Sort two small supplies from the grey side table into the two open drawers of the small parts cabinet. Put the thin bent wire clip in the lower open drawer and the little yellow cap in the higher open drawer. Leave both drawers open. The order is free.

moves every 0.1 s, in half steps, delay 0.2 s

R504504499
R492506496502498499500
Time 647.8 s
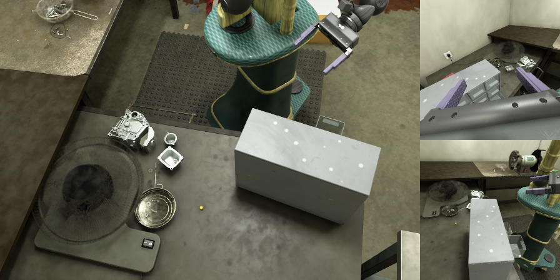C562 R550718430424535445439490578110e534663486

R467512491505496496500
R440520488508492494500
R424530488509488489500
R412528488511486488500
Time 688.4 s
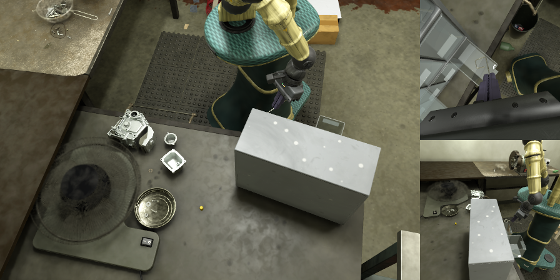C562 R533795439468593481450500587001e513677456

R508502501
R508502504500496500500
R530494520498494501500
R541496523498494501500
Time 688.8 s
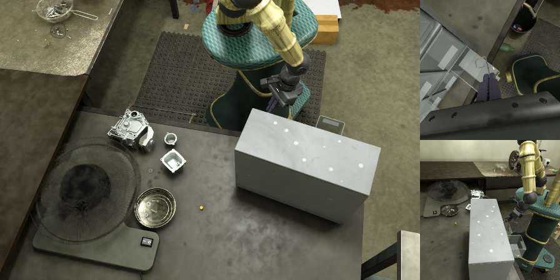C562 R528796436467593483453499588001e509677456

R525498518
R514502507
R502510490
R484514474
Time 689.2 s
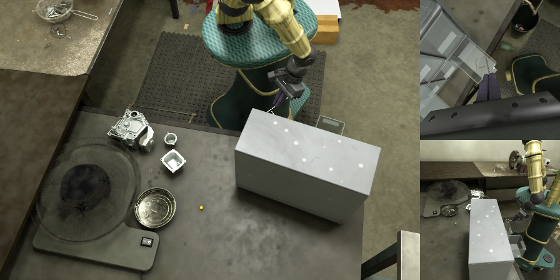C562 R534794441468593480449500586001e514676458

R459512469
R471504490500502500500
R497498503498500501500
R497506487
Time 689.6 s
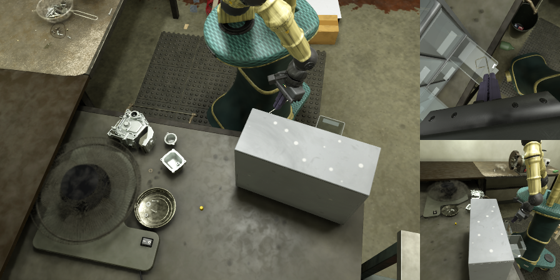C562 R534795440468593482450500587001e515677456

R495504491
hold
hold
hold
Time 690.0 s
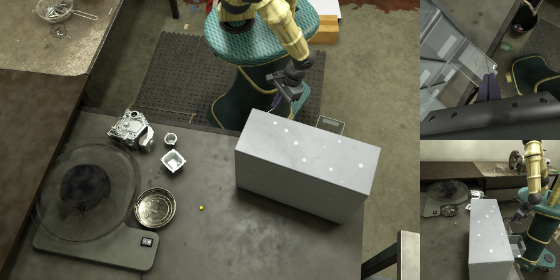C562 R533795439467593481450500587001e513677456

R504504499
hold
hold
hold
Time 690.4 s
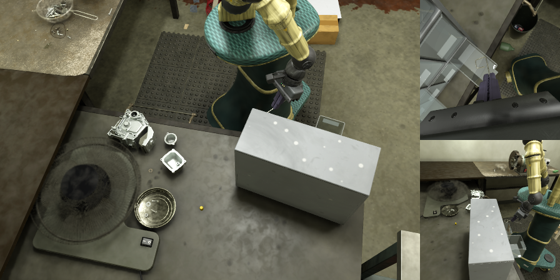C562 R533795439467593481450500587001e513677456

hold
R504502499
hold
hold
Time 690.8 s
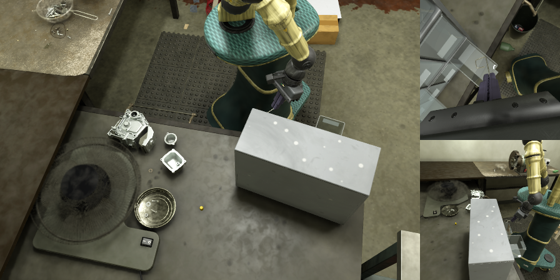C562 R533795439467593481450500587001e513677456

hold
hold
hold
hold
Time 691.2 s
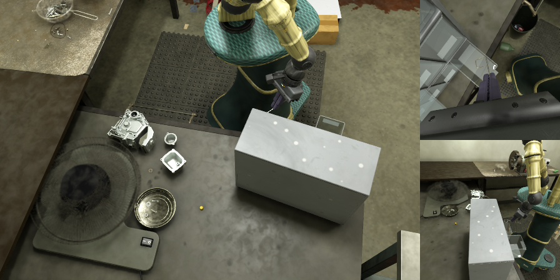C562 R532795439467593481450500587001e513677456

R520498514499494498500
R540496519
R525504505501498502500
R499506493
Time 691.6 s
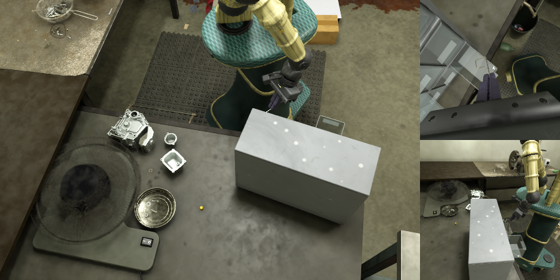C562 R530795438468593482451500587001e511676457

R481506484
R481506490500502500500
R492504496
hold
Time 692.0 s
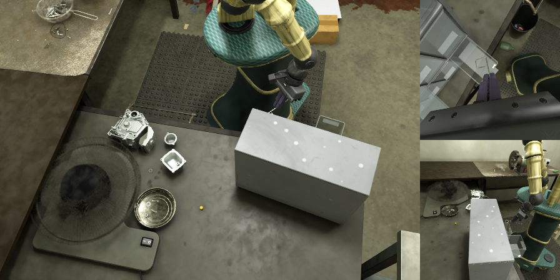C562 R534795439467593482450499586001e514677456

R500504494500502500500
R502504496
hold
hold
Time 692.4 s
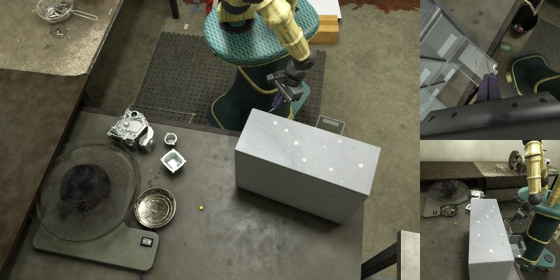C562 R533795439467593481450500587001e513677456

R505502496
hold
hold
hold
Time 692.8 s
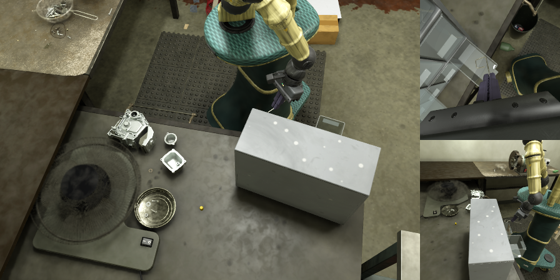C562 R533795439467593481450500587001e513677456

hold
hold
hold
hold
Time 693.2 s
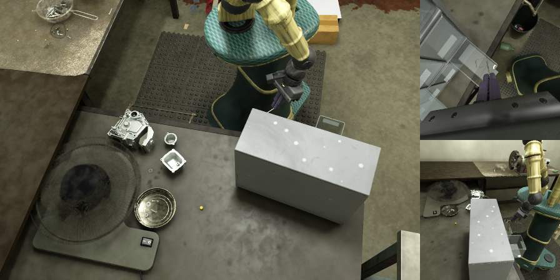C562 R533795439467593481450500587001e513677456

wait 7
R501510486500498500500
R497516469
R491528452501498502500
R486540443
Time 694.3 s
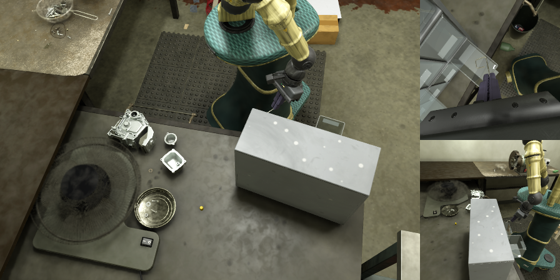C562 R533795438467593481450500586001e513678456

R486554446500496500500
R485562455
R489568465498494501500
R492570475498494501500
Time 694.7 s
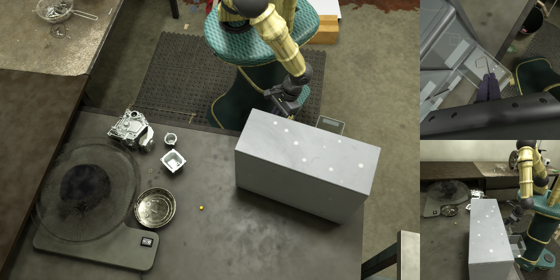C562 R529803427467593481448499585001e511685449

R496566485500492500500
R502558496500490497514
R532536513497488500500
R533530511498492501500
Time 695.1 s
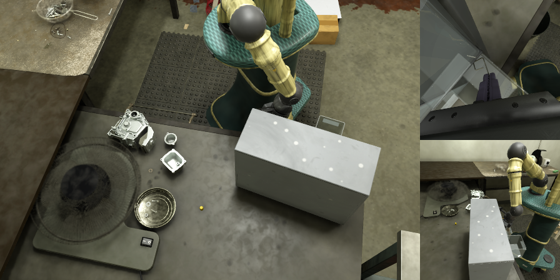C562 R523816420466592481448499585001e509696440

R514516501500496500500
R494498492502502499500
R483460489500506500500
R486420509498506504500
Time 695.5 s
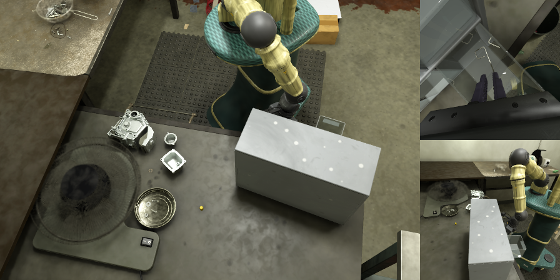C562 R530823424469592477440500580013e516701438

R502406537e474396569
R508420559500498503500
R498436575498494504500
R484444584498490504500
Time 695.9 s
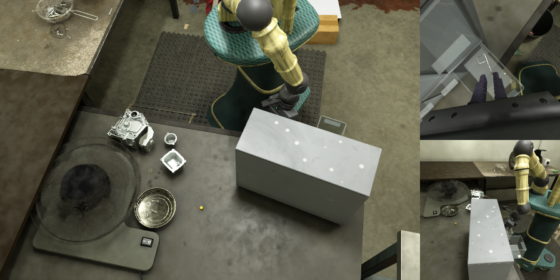C562 R529811425468592477442500581015e513689446

R453458563503496497500
R422470537506504492500
R406476519508504491500
R406478509506500492500
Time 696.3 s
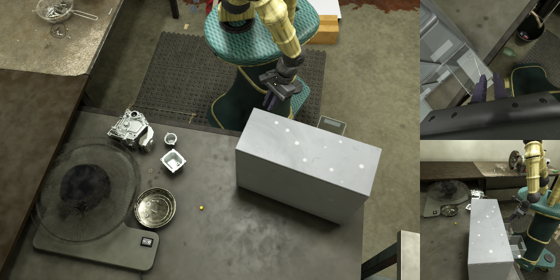C562 R524796442469592475438500578015e511675459

R407480492505492493500
R405484480503484495500
R411490465502474496500
R422494454500466500500
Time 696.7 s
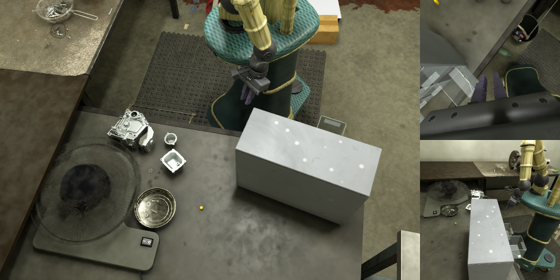C562 R506791444474594479439501579015e495666470

R434498446497464503500
R445502444496464501500
R455504444494464502500
R461504444493464504500
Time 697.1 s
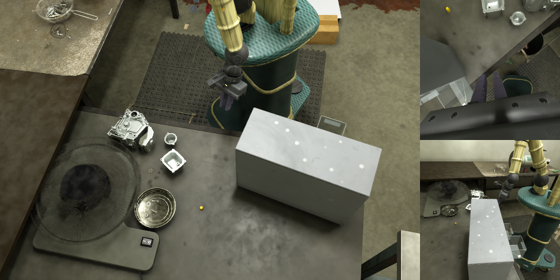C562 R486789434481595474421501562015e484664476

R464506442493464504500
R467510439493466504500
R469512435493466504500
R469514432491466502500
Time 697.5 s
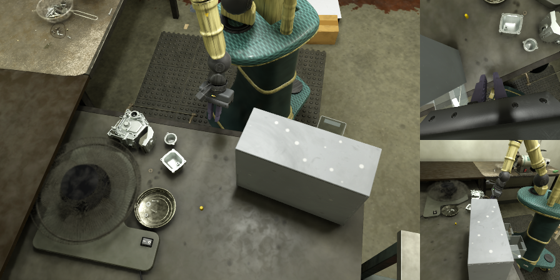C562 R476789423488593466408502538015e476667475

R471518428488466502500
R471524422484466503503
R475530414481468503500
R478536409480470501503
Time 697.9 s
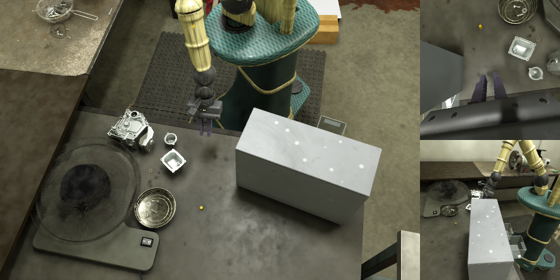C562 R469792408496591458401502514015e467673470

R484544404477474501500
R490550404475480498504
R497554403472484498500
R501554405472488498503e404632510
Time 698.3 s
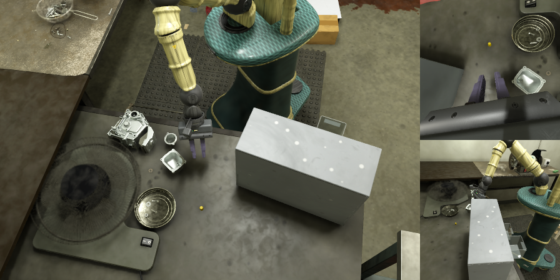C562 R464800390506584446400501491021e449690465

R500554413473492496500e413638518
R525544424475490495500e440640509
R565514453477488498500e471618493
R579502470483488499500e496590480
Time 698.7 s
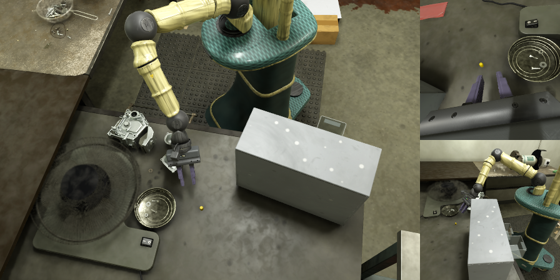C562 R452814369511573433401501486028e426718466

R556512476492492499500
R507516486497500500500
R464518488503506500500
R430522488503508497500
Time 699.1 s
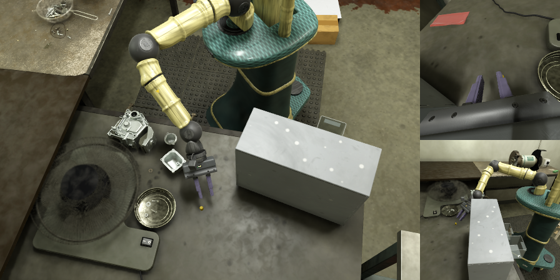C562 R473815362520564426403500474028e427738461

R437508503500508500500
R470492517498506501500
R489504499
R495510491
